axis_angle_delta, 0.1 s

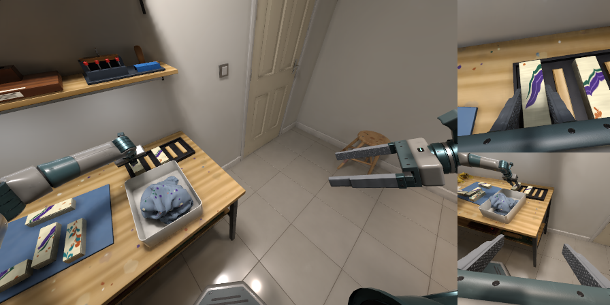R 393 -345 348, 47 63 -62, 74 -67 -12, 128. L 758 454 53, 45 32 -83, 58 -81 0, 49. Base. Camera 137 -8 675, 73 -7 -68, -10 -100 0

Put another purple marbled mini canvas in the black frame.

right position: 0.0 0.0 0.0; rotation: -0.42 -0.89 0.17 0.1
left position: 0.0 0.0 -1.3; rotation: 0.56 -0.83 -0.10 0.1; gripper: 3.7
base: 0.0 0.0 0.0
